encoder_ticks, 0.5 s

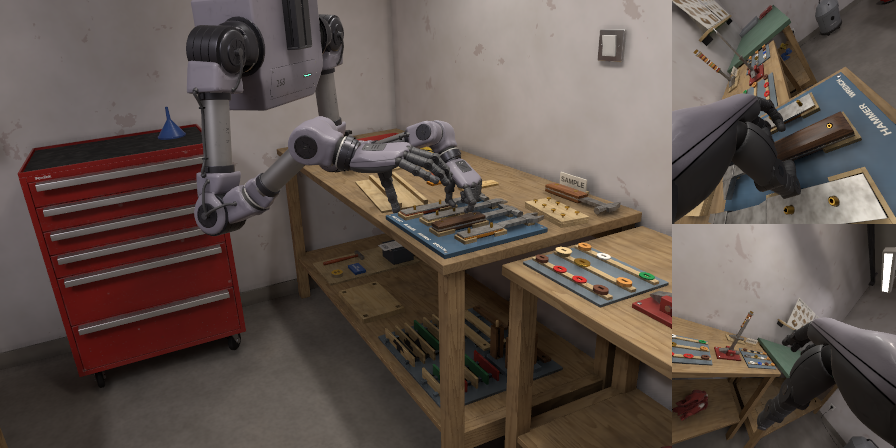R joints -5 12 136 18 -59 3, 494 -251 277, 53 18 -83, 82 13 56, 96, tips 15 -12 123, 26 105 124, 5 106 125, -16 106 122, -40 102 103. L joints -6 3 115 21 -76 -27, 430 228 59, 0 -1 -100, -87 50 -1, 28, tips 16 -17 109, 24 -76 110, 5 -44 73, -11 -41 65, -27 -38 59. Torso joints 600. Base. Camera 844 -1170 606, -47 80 -36, 88 47 -8
1991,2184,3596,2255,1378,2077,96,15,-12,123,26,105,124,5,106,125,-16,106,122,-40,102,103,1983,2087,3356,2291,1184,1737,28,16,-17,109,24,-76,110,5,-44,73,-11,-41,65,-27,-38,59,600,0,0,2048

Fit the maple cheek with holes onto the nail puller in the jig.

1992,2185,3596,2255,1378,2078,96,15,-12,123,26,105,124,5,106,125,-16,106,122,-40,102,103,1913,2438,3341,2574,1334,1818,27,16,-17,109,24,-76,109,5,-43,74,-12,-40,66,-27,-38,59,600,0,0,2048
